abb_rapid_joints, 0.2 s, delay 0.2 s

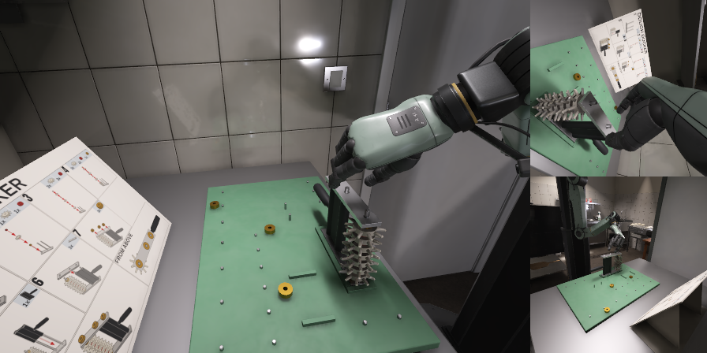R joints -37 -5 128 -46 -93 2, 479 90 206, 13 -57 -81, 99 15 6, 30, tips 19 23 150, 20 92 152, 8 51 96, -13 49 79. Torso joints 816. Base. Camera 631 481 422, 2 -89 -46, -100 0 -4
MoveAbsJ [-36.9,-4.7,127.8,-45.6,-93.0,1.6], vmax, fine, tool0;
g_MoveTo 30.0;
Set_thumb [19.2,22.6,150.1];
Set_index [20.0,92.3,151.8];
Set_middle [7.7,51.2,95.7];
Set_ring [-13.4,48.6,79.1];
Set_torso [815.6];
Set_base [0.0,0.0,0.0];

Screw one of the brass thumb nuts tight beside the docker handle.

g_MoveTo 115.2;
Set_thumb [19.1,-12.7,147.2];
Set_index [30.9,125.1,149.7];
Set_middle [7.9,124.1,150.0];
Set_ring [-13.5,48.6,80.1];
Set_base [0.1,0.0,0.0];
